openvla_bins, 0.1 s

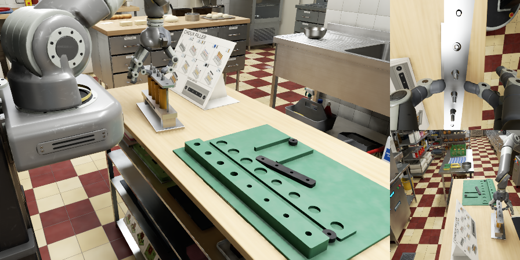R -145 -211 1262, -2 90 43, -92 14 -36, 35, tips 0 -31 159, 30 95 176, 0 28 161, -30 94 176. Base. Camera 1375, 0 -90 -44

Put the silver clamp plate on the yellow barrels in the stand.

128 130 129 128 128 128 34 128 128 128 128 128 128 128 128 128 128 128 128 128 128 128
